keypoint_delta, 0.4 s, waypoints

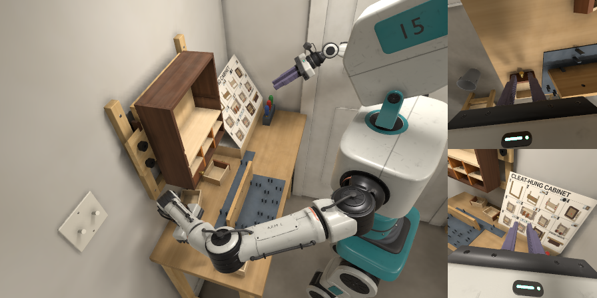R 156 731 1118, -85 53 -3, -3 0 100, 24. L -162 977 489, 38 92 -13, 34 -1 94, 32. Base. Camera 1040, -8 70 71, 99 11 0

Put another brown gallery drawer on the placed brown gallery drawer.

R500500500500500500500500500 L516548493502499496503498496 B500500500
